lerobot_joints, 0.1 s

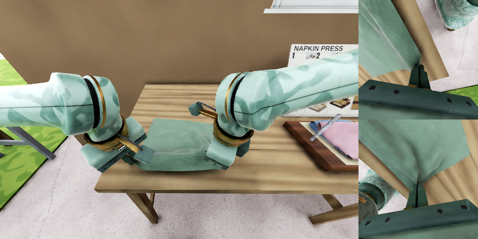R joints 138 34 -104 133 127 -93 65, 426 -112 59, 17 0 -99, 84 -52 15, 2. L joints 116 37 -82 134 133 -119 1, 430 119 58, 17 0 -99, -69 72 -12, 2. Torso joints 141. Base. Head -3 41. Camera 248 -4 358, 75 -4 -66, -5 -100 0
{"right_j1.pos": 138.2, "right_j2.pos": 34.4, "right_j3.pos": -103.9, "right_j4.pos": 133.2, "right_j5.pos": 127.5, "right_j6.pos": -92.7, "right_j7.pos": 64.8, "right_grip.pos": 2, "left_j1.pos": 115.9, "left_j2.pos": 37.0, "left_j3.pos": -81.6, "left_j4.pos": 133.5, "left_j5.pos": 132.7, "left_j6.pos": -118.8, "left_j7.pos": 1.0, "left_grip.pos": 2, "t1.pos": 141.1, "forward.pos": 0.0, "left.pos": 0.0, "turn_left.pos": 0.0, "pan.pos": -2.9, "tilt.pos": 41.3}

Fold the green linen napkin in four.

{"right_j1.pos": 138.4, "right_j2.pos": 34.3, "right_j3.pos": -103.9, "right_j4.pos": 133.7, "right_j5.pos": 128.0, "right_j6.pos": -92.4, "right_j7.pos": 65.6, "right_grip.pos": 2, "left_j1.pos": 115.9, "left_j2.pos": 37.1, "left_j3.pos": -81.4, "left_j4.pos": 133.4, "left_j5.pos": 133.3, "left_j6.pos": -118.8, "left_j7.pos": 0.4, "left_grip.pos": 2, "t1.pos": 141.1, "forward.pos": 0.0, "left.pos": -0.1, "turn_left.pos": 0.0, "pan.pos": -2.8, "tilt.pos": 41.3}
